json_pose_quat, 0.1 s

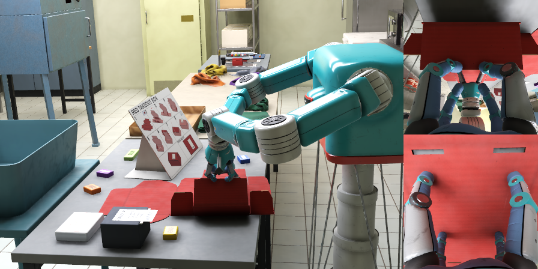R 433 -58 12, 0 0 -100, -71 70 0, 126, tips 0 -73 123, 73 0 123, 0 73 123, -73 0 123. L 428 133 148, 2 -47 -88, 69 64 -33, 39, tips 0 26 123, 26 0 123, 0 -27 123, -26 0 123. Base. Camera 333 1661 714, 9 -96 -28, -100 -8 -4
{"right": {"position": [0.433, -0.058, 0.012], "rotation": [0.001, 0.385, -0.923, 0.000], "gripper": 0.126, "thumb": [0.000, -0.073, 0.123], "index": [0.073, 0.000, 0.123], "middle": [0.000, 0.073, 0.123], "ring": [-0.073, 0.000, 0.123]}, "left": {"position": [0.428, 0.133, 0.148], "rotation": [0.097, 0.360, 0.901, -0.222], "gripper": 0.039, "thumb": [0.000, 0.026, 0.123], "index": [0.026, 0.000, 0.123], "middle": [0.000, -0.027, 0.123], "ring": [-0.026, 0.000, 0.123]}, "base": [0.000, 0.000, 0.000]}

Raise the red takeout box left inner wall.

{"right": {"position": [0.431, -0.059, 0.002], "rotation": [0.002, 0.385, -0.923, -0.002], "gripper": 0.117, "thumb": [0.000, -0.069, 0.125], "index": [0.067, 0.000, 0.126], "middle": [0.000, 0.070, 0.124], "ring": [-0.071, 0.000, 0.123]}, "left": {"position": [0.430, 0.105, 0.148], "rotation": [0.086, 0.362, 0.907, -0.197], "gripper": 0.040, "index": [0.025, 0.000, 0.122], "ring": [-0.027, 0.000, 0.123]}}
